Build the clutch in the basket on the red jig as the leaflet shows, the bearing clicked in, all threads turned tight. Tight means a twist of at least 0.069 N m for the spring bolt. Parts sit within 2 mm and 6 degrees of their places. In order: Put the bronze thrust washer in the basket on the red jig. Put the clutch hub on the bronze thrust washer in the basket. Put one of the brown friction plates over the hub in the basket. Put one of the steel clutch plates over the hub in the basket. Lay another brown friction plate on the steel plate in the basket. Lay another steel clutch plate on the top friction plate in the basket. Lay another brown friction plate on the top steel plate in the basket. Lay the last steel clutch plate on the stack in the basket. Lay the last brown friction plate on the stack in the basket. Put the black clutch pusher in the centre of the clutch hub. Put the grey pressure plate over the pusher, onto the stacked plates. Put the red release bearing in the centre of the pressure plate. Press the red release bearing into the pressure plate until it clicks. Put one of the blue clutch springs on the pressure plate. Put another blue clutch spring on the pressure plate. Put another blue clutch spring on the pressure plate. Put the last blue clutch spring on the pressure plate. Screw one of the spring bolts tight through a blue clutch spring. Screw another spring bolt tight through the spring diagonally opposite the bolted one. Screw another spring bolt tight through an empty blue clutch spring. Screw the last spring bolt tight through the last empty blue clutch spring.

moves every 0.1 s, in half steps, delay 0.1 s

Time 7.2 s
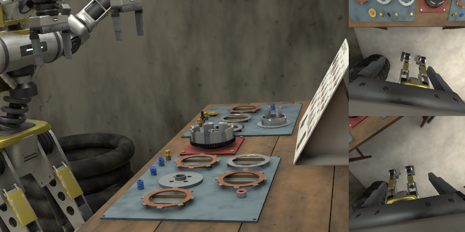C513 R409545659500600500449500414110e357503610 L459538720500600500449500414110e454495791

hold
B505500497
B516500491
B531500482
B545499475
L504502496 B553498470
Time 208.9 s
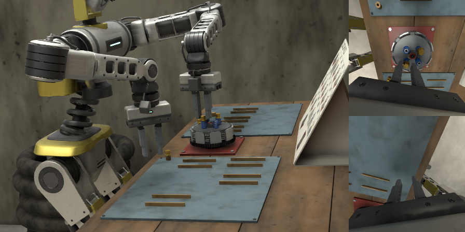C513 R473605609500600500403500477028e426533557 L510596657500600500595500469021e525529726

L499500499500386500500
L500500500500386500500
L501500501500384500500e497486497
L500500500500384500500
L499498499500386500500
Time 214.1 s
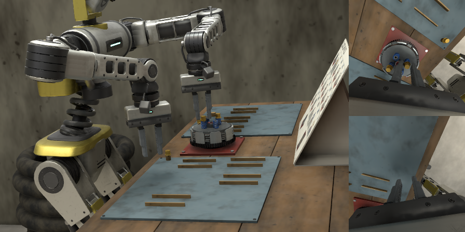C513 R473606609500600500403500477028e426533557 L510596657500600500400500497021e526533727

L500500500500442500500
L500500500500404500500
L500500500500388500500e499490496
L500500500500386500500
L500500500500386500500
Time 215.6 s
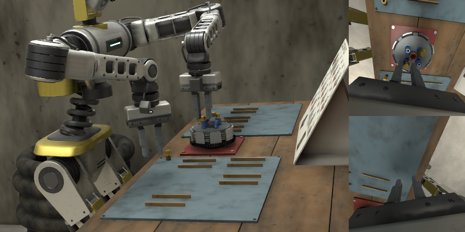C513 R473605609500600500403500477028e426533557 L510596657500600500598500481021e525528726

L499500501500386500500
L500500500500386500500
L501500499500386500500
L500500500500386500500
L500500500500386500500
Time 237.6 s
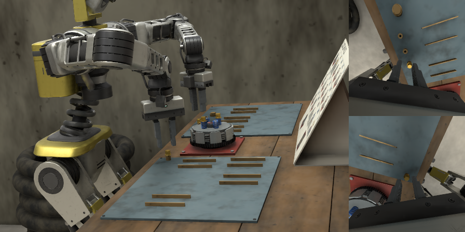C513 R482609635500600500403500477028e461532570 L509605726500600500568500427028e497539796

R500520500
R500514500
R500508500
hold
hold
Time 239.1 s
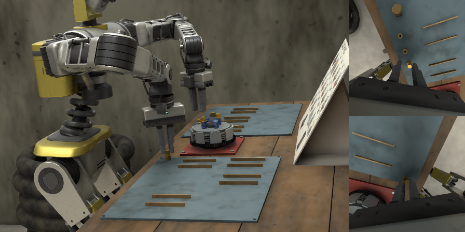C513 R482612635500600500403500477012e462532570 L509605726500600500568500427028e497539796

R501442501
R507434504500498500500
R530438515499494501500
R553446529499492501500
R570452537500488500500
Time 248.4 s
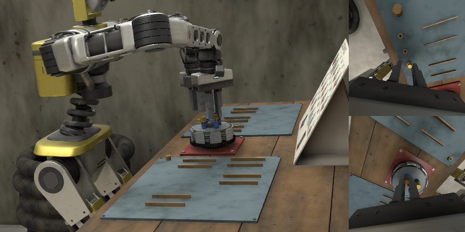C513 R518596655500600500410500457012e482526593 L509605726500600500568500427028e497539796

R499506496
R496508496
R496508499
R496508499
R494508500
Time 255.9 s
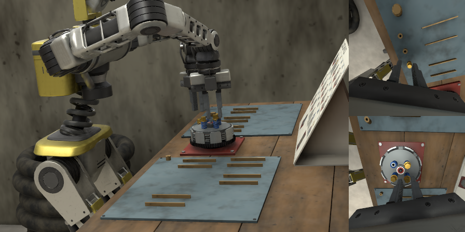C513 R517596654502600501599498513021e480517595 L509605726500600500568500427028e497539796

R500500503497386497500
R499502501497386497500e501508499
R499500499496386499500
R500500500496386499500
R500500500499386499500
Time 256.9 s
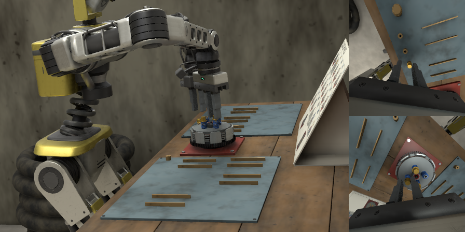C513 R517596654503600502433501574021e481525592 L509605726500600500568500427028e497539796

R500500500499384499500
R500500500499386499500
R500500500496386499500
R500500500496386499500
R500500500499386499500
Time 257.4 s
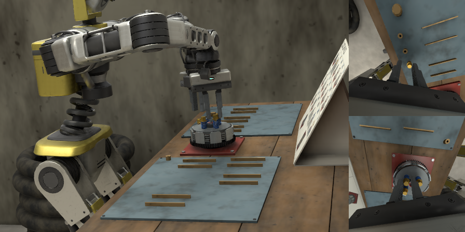C513 R517596654502600501403503474021e481527592 L509605726500600500568500427028e497539796

R501500499499386499500e500502500
R500500500497386497500
R499500501496386499500
R500500500496386499500
R500500500499386499500
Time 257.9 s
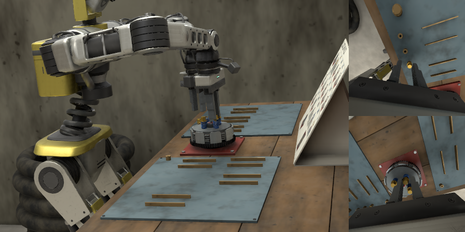C513 R517596654503600501478502402021e481529591 L509605726500600500568500427028e497539796

R499500499499394499500
R500500500499434499500
R500500500499478499494
hold
R500500500500500500500
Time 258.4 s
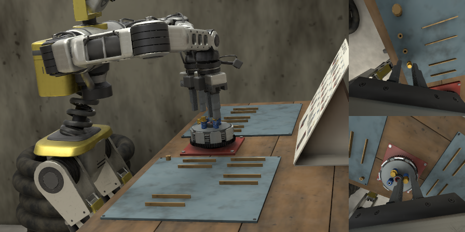C513 R517596654503600502539501408015e481530591 L509605726500600500568500427028e497539796

R501500499500500500494
hold
hold
R501500499500510500500
R501500499500550500495e500488503
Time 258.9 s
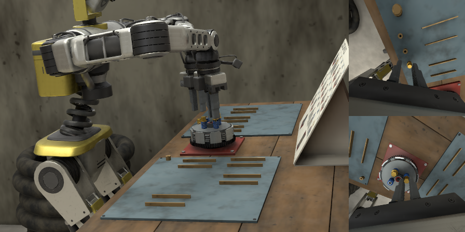C513 R517596654503600502538501408013e481530591 L509605726500600500568500427028e497539796

R501500499501592501504
R500500497503610503500
R501500496503616503504
R501500496503618503500
R500500494501616501500
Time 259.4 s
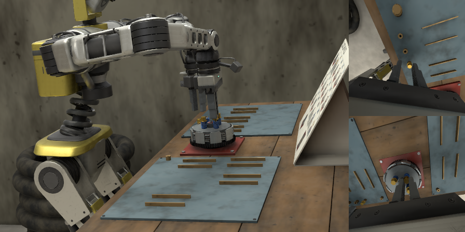C513 R517596654502600502452503412012e481528591 L509605726500600500568500427028e497539796

R500500494501616501500e499486501
R500500494501616501500
R500500494501616501500
R500502494501616504500
R498502493501618504500
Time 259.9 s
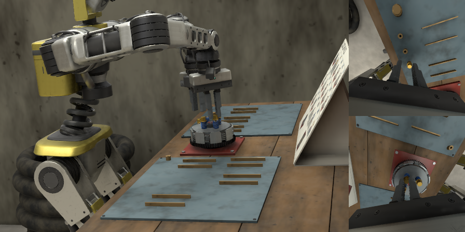C513 R517596654503600502400503501012e481526592 L509605726500600500568500427028e497539796

R497502494501618501500e499484504
R497502494501616501500
R497502494500616503500
R497502497501616504500
R497502497501616504500
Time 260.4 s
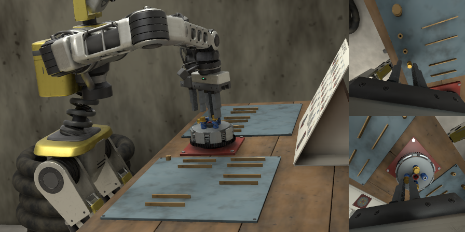C513 R518596654503600502456499590012e481524592 L509605726500600500568500427028e497539796

R497502497501616504500e500484506
R497502497501616501500
R497502497501616501500
R496502499503616503500
R497502500503616503500
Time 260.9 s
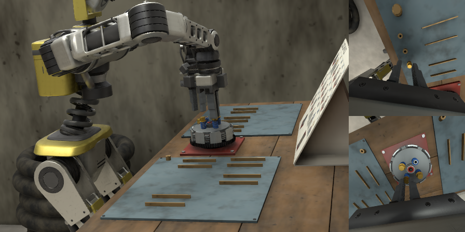C513 R518596654503600502559497581012e480520593 L509605726500600500568500427028e497539796

R497502500503614503500e500482511
R499502499503614503500
R499502499503606503500
R499502499501566501500
hold
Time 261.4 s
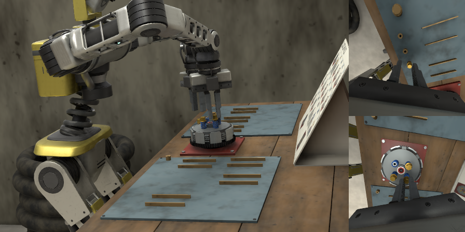C513 R517596654502600502600498492012e480516595 L509605726500600500568500427028e497539796

R500502500500504500500
hold
hold
R500500500500500500510
R500500500500498500509
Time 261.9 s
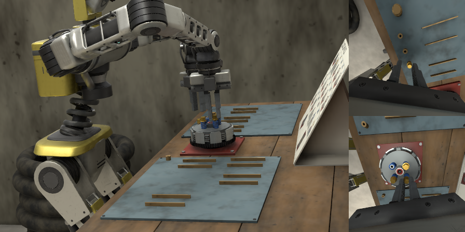C513 R517596654502600502599498487012e480516595 L509605726500600500568500427028e497539796

hold
R500500500
R500500500500492500500
R500500500499452499500
R500500500497410497500
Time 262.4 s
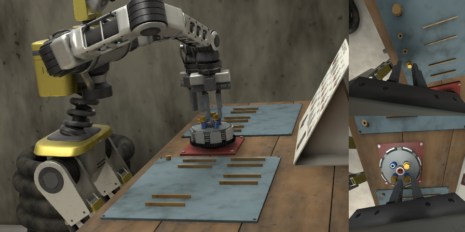C513 R517596654502600502600498495021e480517595 L509605726500600500568500427028e497539796

R500500500497390497500
R500500500497386497500
R500500500497386500500e501512496
R500500500496386499500
R500500500497386497500
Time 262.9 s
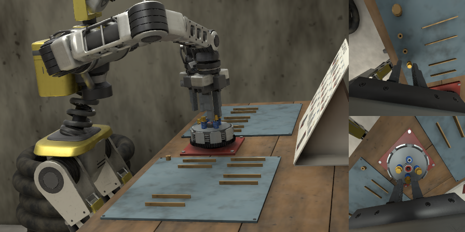C513 R517596654502600501554498584021e481521593 L509605726500600500568500427028e497539796

R500500500497386497500
R500500500496386499500
R500500500497386500500e500506497
R500500500499386499500
R500500500497386497500
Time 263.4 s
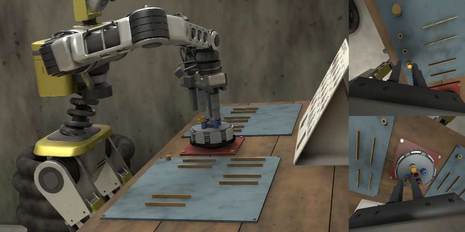C513 R517596654502600502451500587021e481524592 L509605726500600500568500427028e497539796

R500500500496386499500
R500500500496386499500
R500500500499386499500
R500500500499386499500e499506496
R500500500497386497500
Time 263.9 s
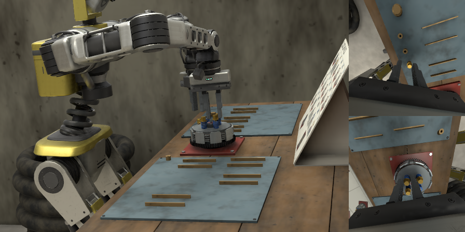C513 R517596654502600502400502497021e481527591 L509605726500600500568500427028e497539796

R500500500496384499500
R500500500496384499500
R500502500499386499500e500502500
R500500500499386499500
R500500500496386499500
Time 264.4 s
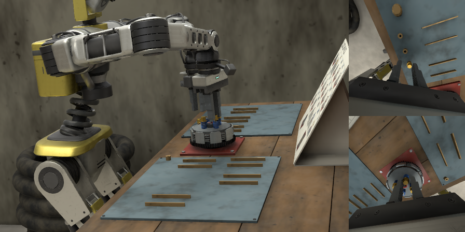C513 R517596654503600502457503410021e481528591 L509605726500600500568500427028e497539796

R500500500496386499500
R500500500499394499500
R500500500499434499500
R500500500499478499494
hold
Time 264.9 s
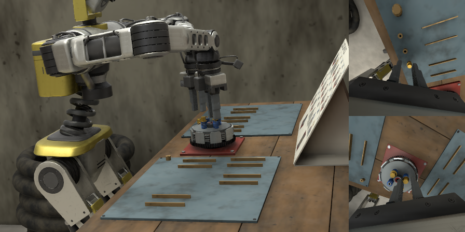C513 R517596654503600501539500408021e481530591 L509605726500600500568500427028e497539796

R500500500500500500494
hold
R500500497500500500495
hold
R500500497500510500496
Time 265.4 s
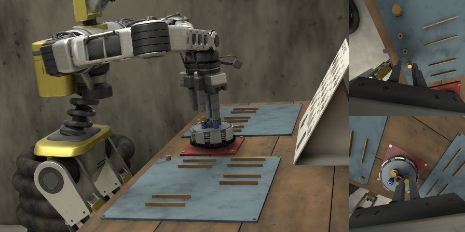C513 R517596654503600502540501408012e481530591 L509605726500600500568500427028e497539796

R500500497501550501500
R500500497501592501500e501492504
R500500497501612501500
R501500496503616503500
R501500496503616503500e500490503
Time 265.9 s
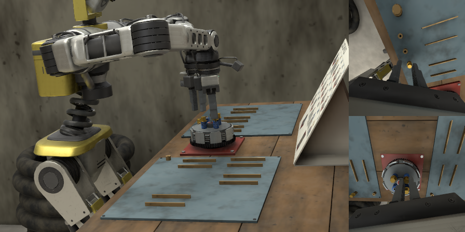C513 R517596654503600501473502404012e481529591 L509605726500600500568500427028e497539796

R500500494503618503500
R500500494501618501500
R500500494501616501500
R500500494501616501500
R500500494501616501500e499488501
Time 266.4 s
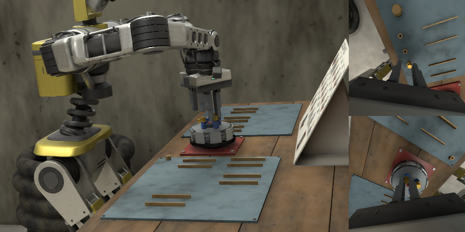C513 R517596654503600502402503480012e481527591 L509605726500600500568500427028e497539796

R500500494500616503500
R499502496500618503500
R499502496501618501500e499482504
R497502494501616501500
R496502496501616501500
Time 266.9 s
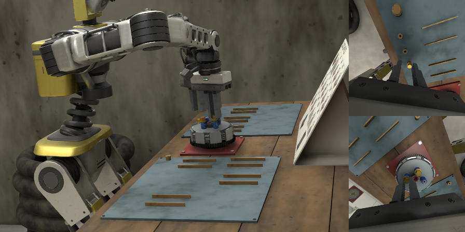C513 R518596654503600502437500578012e481524592 L509605726500600500568500427028e497539796

R497502497501616504500
R497502497501616504500
R497502497503616503500
R497502497501616501500
R496502499503616503500e500482508
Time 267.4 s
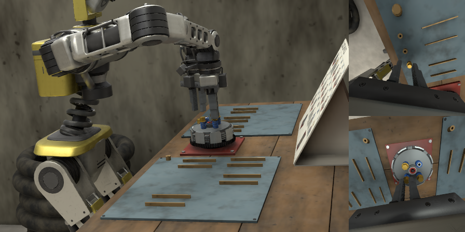C513 R518596654503600502540497592012e481521593 L509605726500600500568500427028e497539796

R497502500503616503500
R497502500503616503500
R499502499503614503500
R499502499503606503500
R500502500501566501500
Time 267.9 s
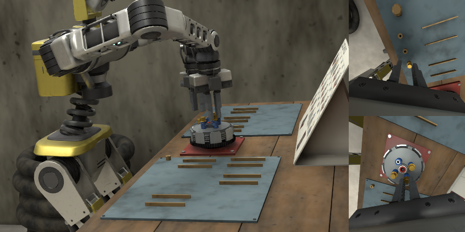C513 R517596654503600502600497507012e480517595 L509605726500600500568500427028e497539796

R500500500500522500500
hold
R500500500500500500500
hold
R500500500500500500510
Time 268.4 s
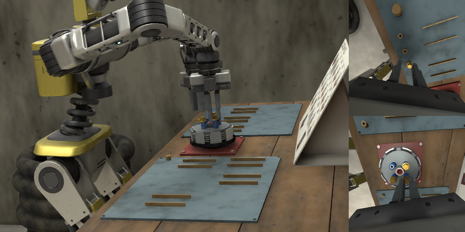C513 R517596654502600502599498487012e480517595 L509605726500600500568500427028e497539796

R499500499500500500509
hold
R500500500
R501500501500492500500
R501500501499452499500
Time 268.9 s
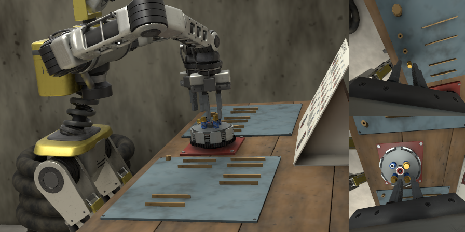C513 R517596654502600501599498488021e480517595 L509605726500600500568500427028e497539796

R500500500497408497500
R500500500497390497500e500510494
R500500500499386499500
R500500500497386500500
R500500500496386499500
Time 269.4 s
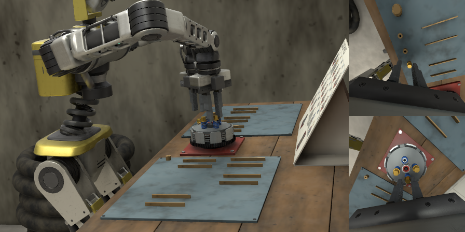C513 R517596654502600502571497570021e481521593 L509605726500600500568500427028e497539796

R500500500497386497500
R500500500497386497500e500508497
R500500500497386497500
R500500500497386500500
R499500499497386500500
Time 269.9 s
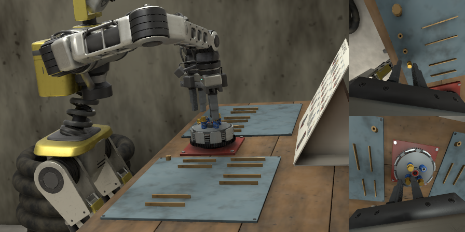C513 R517596654503600501471500596021e481524592 L509605726500600500568500427028e497539796

R500502500497386497500
R500500500497384497500e499504496
R500500500499384499500
R500500500497386500500
R500500500496386499500
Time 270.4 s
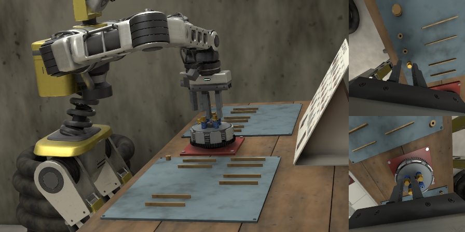C513 R517596654502600502402502518021e481527592 L509605726500600500568500427028e497539796

R500500500497386497500
R500500500497386497500e500500500
R500500500499386499500
R499500501497386500500
R500500500496386499500
